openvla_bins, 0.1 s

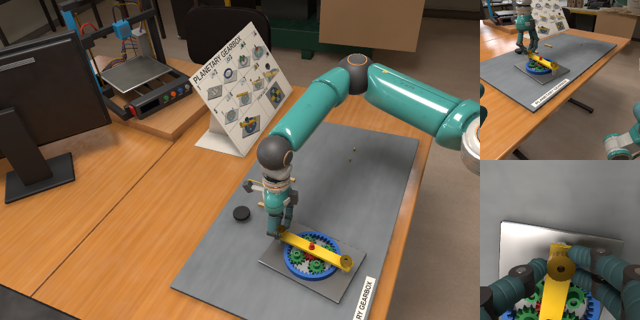R 96 162 973, 11 75 65, 39 -63 67, 18, tips 0 -19 146, 12 15 146, -12 17 147. L 307 347 493, -14 -41 90, 98 -16 8, 126, tips 0 75 145, 12 -74 147, -12 -74 147. Base. Camera 1575, -12 -75 -65

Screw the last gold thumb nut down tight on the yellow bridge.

128 128 128 126 113 115 46 128 127 128 128 129 128 128 129 128 128 128 128 128 128 128 255 128 128 128 128 128 128 128 128 128 128 128 128
